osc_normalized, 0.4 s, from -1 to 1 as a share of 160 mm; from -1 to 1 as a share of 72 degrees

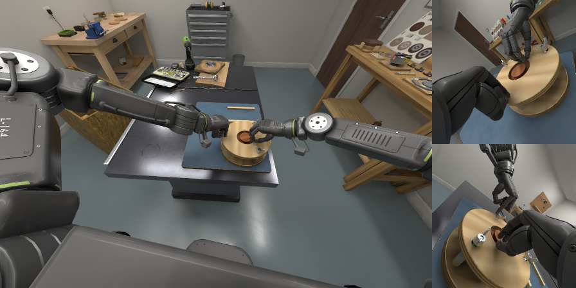R 506 -64 102, 11 40 -91, 24 88 41, 4, tips 13 32 103, 17 48 105, 3 49 105, -11 49 103, -23 51 92. L 500 53 107, 19 -17 -97, -72 64 -26, 0, tips 17 -37 67, 14 -44 106, 5 -37 62, -8 -34 56, -19 -33 50. Base. Camera 127 14 516, 62 12 -78, 18 -98 0

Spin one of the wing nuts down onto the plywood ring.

[-0.002, -0.001, 0.001, 0.000, 0.000, 0.000, 0.37, 0.000, 0.000, 0.000, 0.000, 0.000, 0.000, 0.000, 0.000, 0.000, 0.000, 0.000, 0.000, 0.000, 0.000, 0.000, 0.115, 0.047, -0.001, 0.000, 0.000, 0.000, 1.00, 0.000, 0.000, 0.000, 0.002, 0.015, -0.003, 0.000, 0.000, 0.000, 0.000, 0.000, 0.000, 0.000, 0.000, 0.000, 0.000, 0.000, 0.000]
